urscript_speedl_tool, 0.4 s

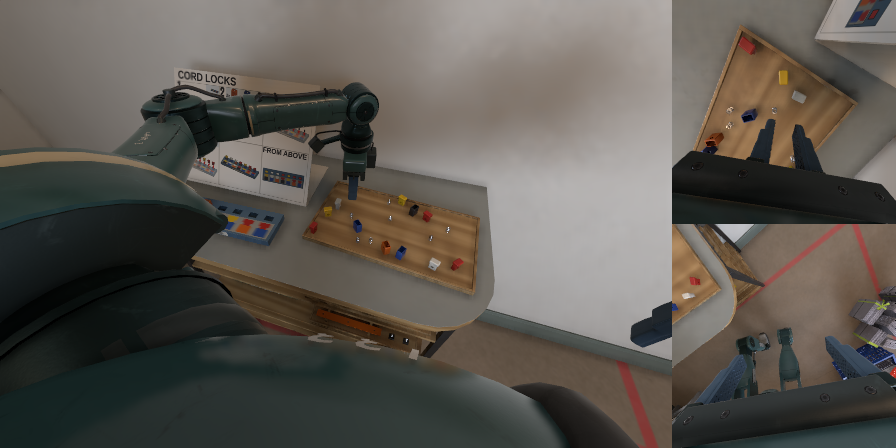R 336 249 51, 0 100 0, 77 0 -64, 110. L 41 424 493, 0 100 -1, 8 1 100, 25. Base. Head 40 48. Camera 1281, 0 74 67, 100 0 0

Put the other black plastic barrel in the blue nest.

speedl(in_tool([0.000, 0.000, 0.000, 0.00, 0.00, 0.00]), a=5) # right
rq_move(0) # right
speedl(in_tool([-0.242, 0.010, 0.000, -0.01, 0.00, -0.11]), a=5) # left
rq_move(196) # left
set_base([0.000, 0.000, 0.000])
set_head([0.00, 0.00])
